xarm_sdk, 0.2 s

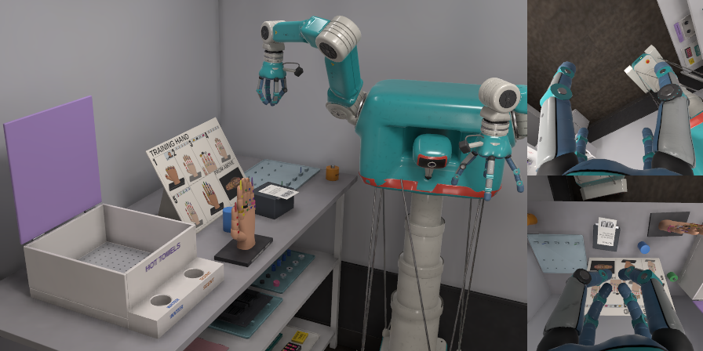R 78 -498 397, -2 -6 -100, 58 -81 4, 17, tips 0 -15 123, 15 0 123, 0 15 123, -15 0 123. L 488 148 348, 0 0 -100, 0 -100 0, 126, tips 0 73 123, 73 0 123, 0 -73 123, -73 0 123. Base. Camera 2011 64 921, -89 -27 -36, -29 96 0
right.set_servo_cartesian([77.5, -497.9, 396.9, 177.9, 2.7, 35.7])
right.set_gripper_position(112)
right.move_thumb(0.0, -15.1, 122.8)
right.move_index(15.2, 0.0, 123.2)
right.move_middle(0.0, 14.9, 123.1)
right.move_ring(-15.4, 0.0, 123.2)
left.set_servo_cartesian([488.3, 147.9, 348.3, 180.0, 0.1, 0.0])
left.set_gripper_position(850)
left.move_thumb(0.0, 72.7, 123.1)
left.move_index(72.8, 0.0, 123.1)
left.move_middle(0.0, -72.8, 123.1)
left.move_ring(-72.8, 0.0, 123.1)
base.move(0.0, 0.0, 0.0)

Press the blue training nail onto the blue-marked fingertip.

right.set_servo_cartesian([30.2, -497.0, 371.9, 177.9, 2.7, 35.7])
right.set_gripper_position(111)
right.move_thumb(0.0, -15.8, 122.8)
right.move_index(15.8, 0.0, 123.1)
right.move_middle(0.0, 14.7, 123.2)
right.move_ring(-15.8, 0.0, 123.0)
left.set_servo_cartesian([488.4, 147.8, 348.3, 180.0, 0.1, 0.0])
